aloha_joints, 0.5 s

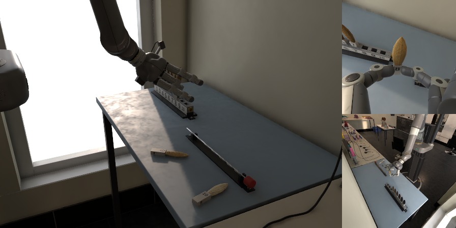R joints -29 42 -7 124 44 -38 80, 648 137 134, 72 -8 -69, 8 -98 19, 12, tips 0 -22 158, 30 126 156, 0 14 160, -30 120 161. Torso joints 891. Camera 130 -786 500, 43 81 -40, 88 -48 -2
[-0.500, 0.741, -0.121, 2.172, 0.763, -0.666, 1.388, 0.08, 0.000, -0.022, 0.158, 0.030, 0.126, 0.156, 0.000, 0.014, 0.160, -0.030, 0.120, 0.161, 0.891]

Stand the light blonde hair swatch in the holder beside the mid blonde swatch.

[-0.721, 1.019, -0.122, 1.912, 1.139, -1.117, 1.593, 0.00, 0.000, -0.011, 0.152, 0.030, 0.126, 0.155, 0.000, -0.003, 0.151, -0.030, 0.124, 0.157, 0.890]
